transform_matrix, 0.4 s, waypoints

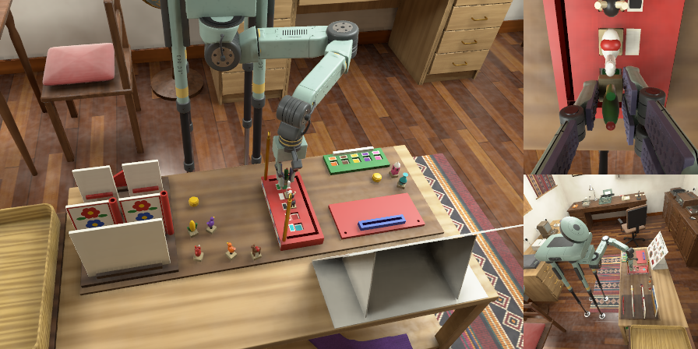R 585 148 816, 0 1 -100, 7 -100 -1, 21. Base. Camera 1439 -100 1782, -66 14 -74, 15 99 5
matrix: 0.998 0.069 0.000 0.585 0.069 -0.998 0.005 0.148 0.001 -0.005 -1.000 0.816; gripper: 0.021
base: 0.000 0.000 0.000

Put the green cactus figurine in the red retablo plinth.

matrix: 0.998 0.060 -0.007 0.586 0.060 -0.998 0.009 0.149 -0.007 -0.010 -1.000 0.805; gripper: 0.000
